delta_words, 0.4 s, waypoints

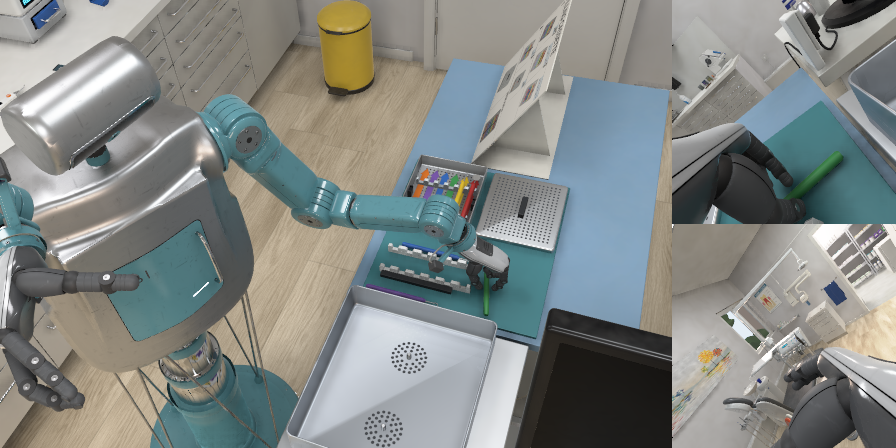R -271 527 344, 95 10 -30, -31 11 -94, 96, tips 15 -12 123, 21 106 124, 4 106 125. L 215 1207 863, 1 100 0, -99 2 16, 8, tips 15 -30 124, 15 -63 126, 7 -44 74. Base. Camera 1233, -7 75 66, 100 9 0

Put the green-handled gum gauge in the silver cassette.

R right 0 L down 2 close 7t500495500i500505500m500500500 B500500500
